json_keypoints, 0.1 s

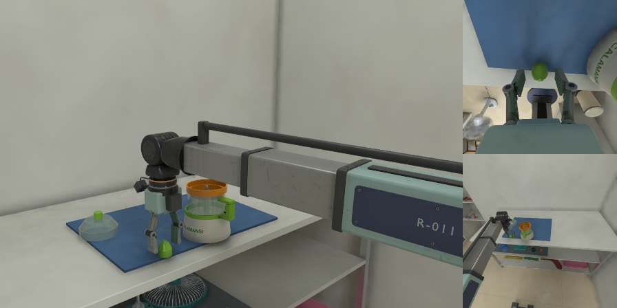R 807 80 40, -1 0 -100, 10 -100 0, 56. Base. Camera 61 571 446, 71 -67 -21, -68 -73 1
{"arm": {"points": [808.0, 80.4, 159.5, 803.8, 118.2, 39.5, 811.1, 42.3, 39.6]}, "base": [0.0, 0.0, 0.000]}

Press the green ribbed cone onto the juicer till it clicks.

{"arm": {"points": [807.8, 80.5, 145.8, 803.7, 118.2, 25.7, 811.0, 42.3, 25.8]}, "base": [-0.2, 0.0, 0.000]}
